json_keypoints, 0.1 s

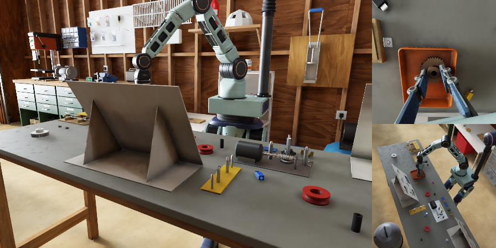R 437 -266 45, 0 0 -100, -21 98 0, 31. Base. Camera 1313 361 322, -87 -43 -24, -44 90 0
{"arm": {"points": [436.7, -266.4, 165.0, 442.6, -290.9, 45.0, 431.8, -241.3, 45.1]}, "base": [0.0, 0.0, 0.000]}

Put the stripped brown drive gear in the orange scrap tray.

{"arm": {"points": [436.4, -265.8, 161.7, 439.0, -275.4, 41.7, 434.8, -255.9, 41.7]}}
